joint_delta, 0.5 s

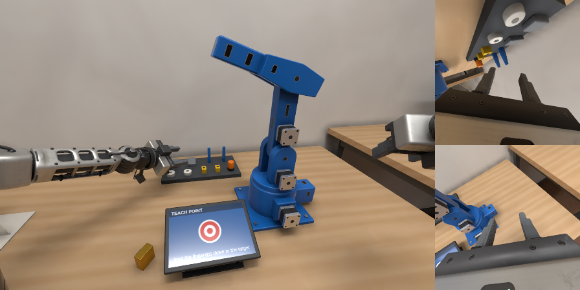R joints 112 29 -96 97 71 -62 -124, 576 -40 273, 71 25 -66, 35 -94 2, 49. L joints 84 87 -104 90 -36 -1 -89, 548 522 109, 94 -3 -34, 21 82 53, 51. Torso joints 236. Base. Head 35 25. Camera 115 53 443, 74 52 -42, 57 -82 0

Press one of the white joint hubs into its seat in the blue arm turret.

R498500498502497502503500 L704468283435506612645500 T503 B500500500
